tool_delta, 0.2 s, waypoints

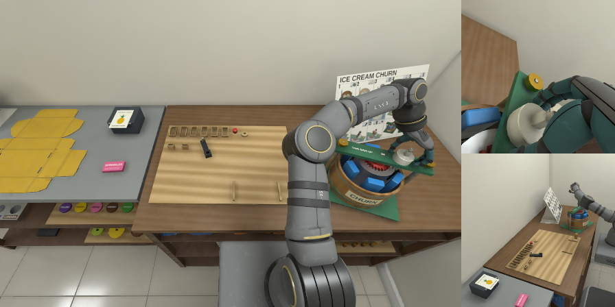R 528 494 376, 1 100 0, 77 -1 -64, 59, tips 12 3 104, 21 75 106, 6 75 106. Base. Head 0 52. Camera 1543, 0 79 61, 100 0 0

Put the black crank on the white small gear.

R500500474500500500501t500500500i500500500m500499500 B500500500 E499500
